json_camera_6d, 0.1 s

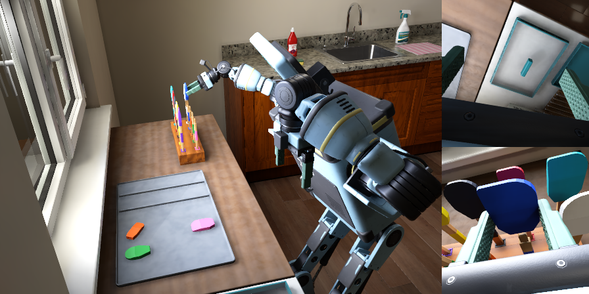R -161 -276 1924, -87 49 5, -21 -45 87, 50. L 178 60 973, 6 88 47, 38 41 -83, 110. Base. Camera 903, -6 -88 -47
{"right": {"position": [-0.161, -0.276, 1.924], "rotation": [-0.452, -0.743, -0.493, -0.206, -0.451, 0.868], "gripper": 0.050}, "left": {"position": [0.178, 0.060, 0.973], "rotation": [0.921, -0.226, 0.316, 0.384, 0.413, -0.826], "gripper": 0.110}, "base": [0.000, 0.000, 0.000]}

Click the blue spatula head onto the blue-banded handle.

{"right": {"position": [-0.159, -0.275, 1.924], "rotation": [-0.452, -0.744, -0.492, -0.207, -0.449, 0.869], "gripper": 0.038}, "left": {"position": [0.178, 0.060, 0.973], "rotation": [0.922, -0.226, 0.316, 0.384, 0.413, -0.826], "gripper": 0.110}, "base": [0.000, 0.000, 0.000]}
